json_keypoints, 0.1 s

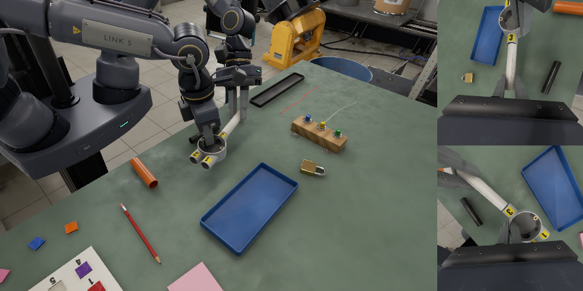R 535 46 102, 8 11 -99, 80 -60 0, 3. L 543 165 103, 33 -44 -84, -94 -8 -33, 19. Camera 831 -334 521, -42 60 -68, 82 58 0
{"right": {"points": [524.9, 32.6, 221.0, 525.7, 53.3, 102.2, 544.5, 39.2, 102.2]}, "left": {"points": [503.5, 217.6, 203.4, 525.2, 163.5, 96.7, 561.5, 166.6, 109.5]}}

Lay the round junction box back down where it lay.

{"right": {"points": [525.4, 32.8, 220.7, 527.7, 52.4, 101.9, 543.7, 40.4, 101.9]}, "left": {"points": [512.0, 220.5, 206.1, 534.5, 166.6, 100.7, 553.8, 168.3, 105.9]}}
